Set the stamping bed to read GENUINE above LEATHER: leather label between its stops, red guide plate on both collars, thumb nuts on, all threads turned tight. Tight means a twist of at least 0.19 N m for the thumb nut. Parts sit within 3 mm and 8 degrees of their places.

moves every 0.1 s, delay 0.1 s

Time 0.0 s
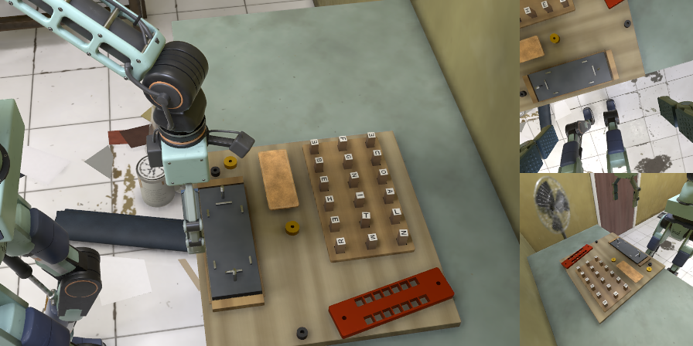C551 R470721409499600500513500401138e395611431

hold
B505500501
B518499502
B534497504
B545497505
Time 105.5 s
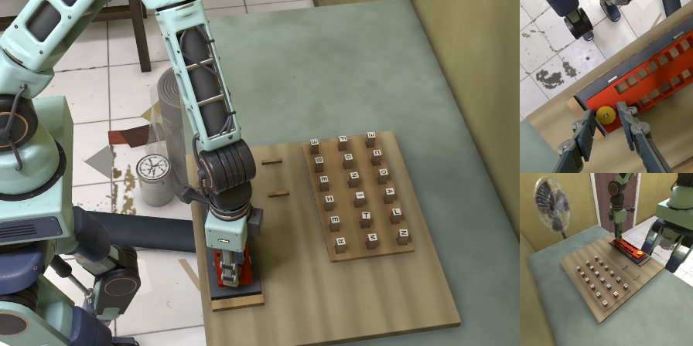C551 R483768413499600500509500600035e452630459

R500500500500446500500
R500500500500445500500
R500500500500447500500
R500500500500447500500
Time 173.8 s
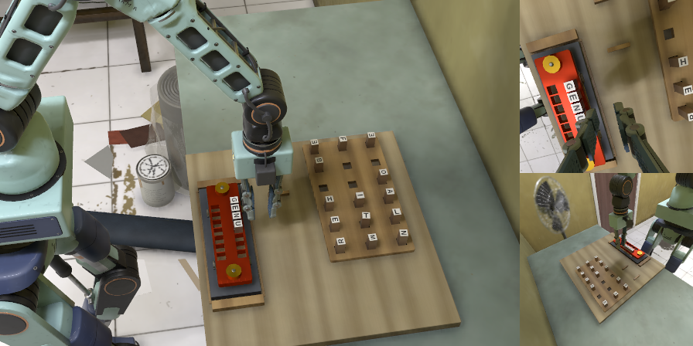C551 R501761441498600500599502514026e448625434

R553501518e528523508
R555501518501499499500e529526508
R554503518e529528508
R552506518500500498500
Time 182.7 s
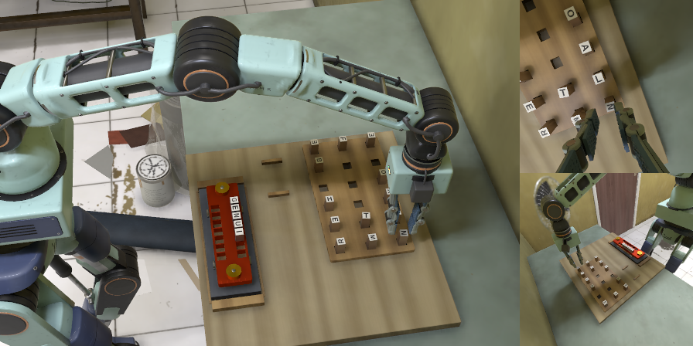C551 R561766434498600500600502502026e478665433

R502501500
hold
hold
hold
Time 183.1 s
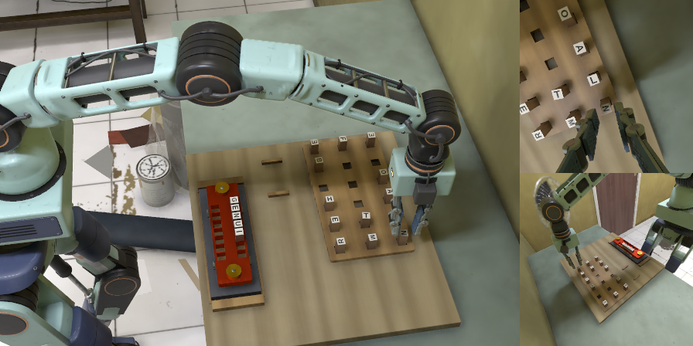C551 R562766434499600500600501503026e479667433

R500505500
R500509500
R500513500
R501512500
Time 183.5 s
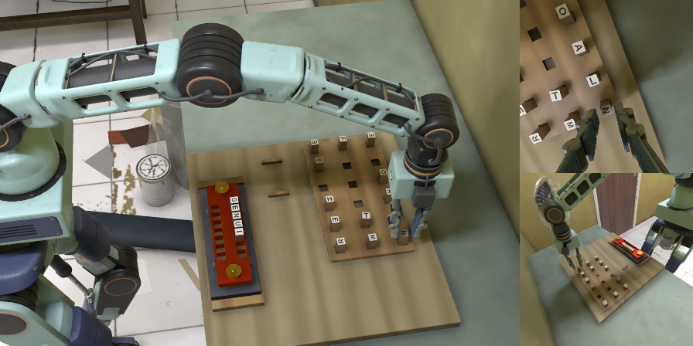C551 R562770434499600500600501503026e480669433

R500509500
R500506500
hold
R500501500
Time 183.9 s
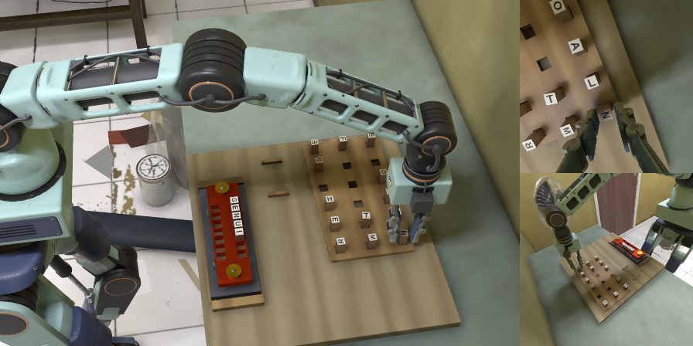C551 R562773434499600500600501503026e480671433

R500500500500500500474
hold
hold
hold
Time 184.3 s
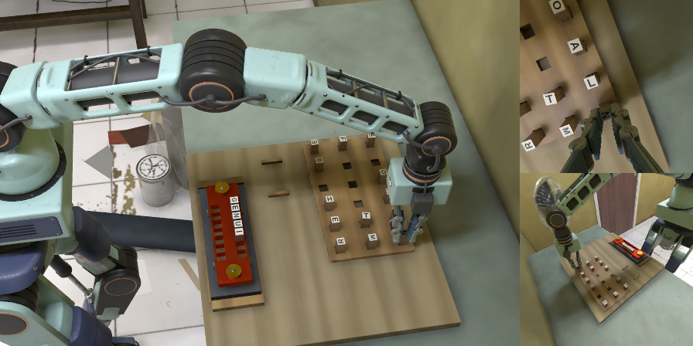C551 R562773434499600500600501503014e480671433

hold
hold
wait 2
R500497500
R500492500
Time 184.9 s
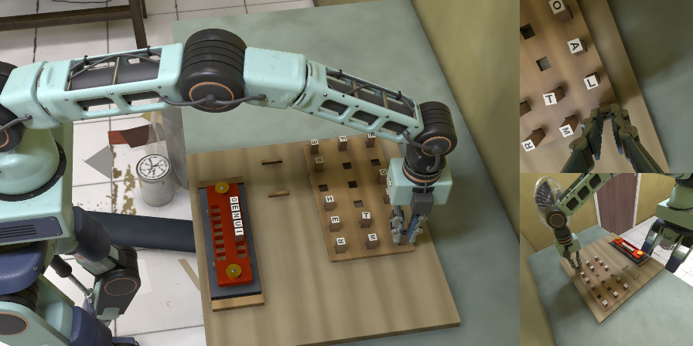C551 R562772434499600500600501503014e480670433

R500481500
R500472500
R497468500
R492470499
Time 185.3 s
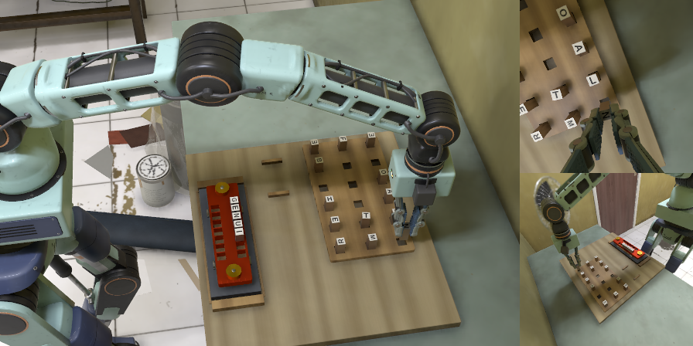C551 R562763434500600500600500503014e478664433

R480480498500499500500
R466490497
R453495496500498500500
R445498496500497501500
